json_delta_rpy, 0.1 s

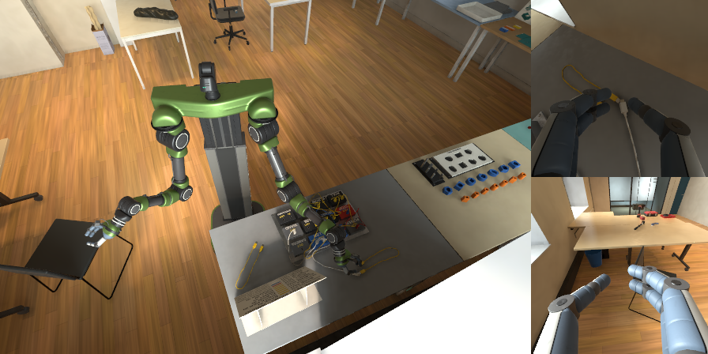R 464 -630 349, 16 -93 -34, -98 -20 8, 25, tips 0 -21 146, 12 20 147, -12 20 147. L 665 630 123, 27 68 -68, 75 -59 -29, 23, tips 0 21 145, 12 -20 146, -12 -20 146. Base. Camera 1078 135 1520, -60 6 -80, 11 99 -1

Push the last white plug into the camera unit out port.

{"left": {"position": {"x": 0.3, "y": 1.5, "z": -11.6}}}
